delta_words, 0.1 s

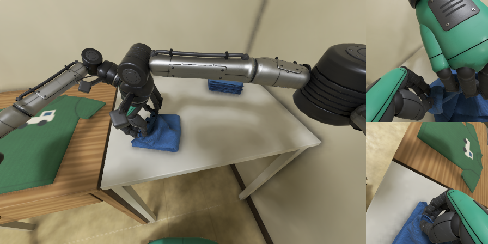R -122 333 259, 31 95 9, -95 30 11, 0, tips 17 43 122, 20 59 125, 3 57 125, -13 53 122, -27 54 110. L -107 335 363, 29 96 -8, -96 29 5, 0, tips 16 -45 122, 21 -60 126, 4 -56 125, -13 -52 121, -27 -54 109. Base. Head 0 34. Camera 407, 0 74 68, 100 0 0

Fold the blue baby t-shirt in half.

R left 9 down 17 away 2 tipright 2 close 1t501516493i500487495m501494497r500500500l500500500 L left 7 down 16 away 1 tipright 2t501485493i499514495m500505497r500500500l500500500 B500500500
